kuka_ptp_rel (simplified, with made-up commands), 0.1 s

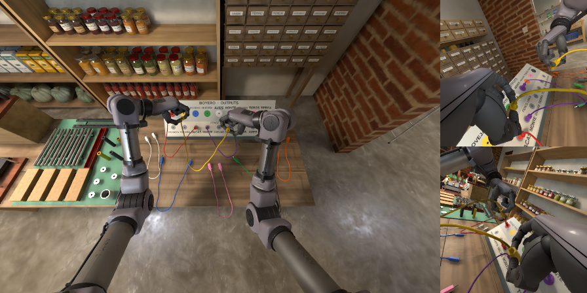R joints 31 -14 106 37 -100 -22, 559 -28 1030, -1 43 -90, 62 71 33, 2, tips 15 34 108, 22 57 109, 5 45 62, -12 43 56, -28 40 51. L joints 39 9 95 60 -95 -22, 607 152 1040, 0 -43 -90, -62 71 -34, 2, tips 15 -34 108, 22 -57 109, 5 -46 62, -12 -43 55, -28 -41 51. Torso joints 444. Base. Head 0 63. Camera 224 0 1538, 46 0 -89, 0 -100 0

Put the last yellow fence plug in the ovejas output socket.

R: PTP_REL {A1 0.18, A2 0.03, A3 -0.23, A4 0.02, A5 0.11, A6 -0.03}
R: GRIP(0.0)
L: PTP_REL {A1 0.21, A2 -0.01, A3 -0.27, A4 -0.03, A5 0.03, A6 -0.11}
L: GRIP(0.0)
SET_base({forward 7.4, left 9.8, turn_left -0.16})
